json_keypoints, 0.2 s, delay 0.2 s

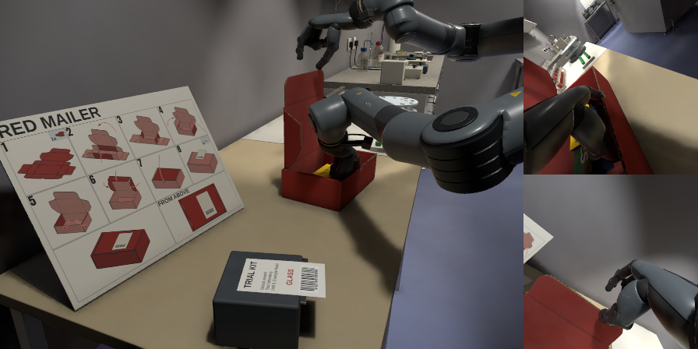R 662 -107 314, 41 -7 -91, 90 -13 42, 21, tips 17 21 124, 26 72 125, 6 44 75, -13 40 67. L 545 -31 20, 4 2 -100, 12 99 2, 72, tips 17 -3 124, 28 -91 125, 6 -91 124, -13 -40 67. Base. Camera 354 867 404, 39 -85 -36, -91 -41 -1
{"right": {"points": [612.8, -98.0, 422.9, 643.8, -103.9, 305.3, 680.4, -109.4, 322.3], "thumb": [16.8, 20.6, 123.6], "index": [25.8, 71.9, 125.3], "middle": [5.6, 43.9, 75.1], "ring": [-13.1, 40.0, 66.6]}, "left": {"points": [540.4, -33.0, 139.5, 550.4, 14.5, 20.5, 539.2, -76.8, 18.6], "thumb": [16.7, -2.6, 123.5], "index": [27.6, -91.0, 124.6], "middle": [5.6, -91.3, 124.4], "ring": [-13.1, -40.4, 67.0]}, "base": [0.0, 0.0, 0.000]}

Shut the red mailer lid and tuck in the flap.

{"right": {"points": [617.6, -100.4, 419.9, 648.1, -106.2, 302.1, 685.0, -111.7, 319.1], "thumb": [17.0, 20.1, 123.7], "index": [26.4, 71.9, 125.3], "middle": [5.6, 44.0, 74.4], "ring": [-13.3, 40.0, 66.7]}, "left": {"points": [540.9, -35.6, 128.6, 551.1, 16.8, 11.2, 540.1, -76.9, 6.4], "thumb": [16.8, -2.5, 123.5], "index": [28.6, -96.7, 124.6], "middle": [5.6, -89.9, 124.8], "ring": [-13.1, -40.6, 66.2]}, "base": [0.1, 0.0, 0.000]}
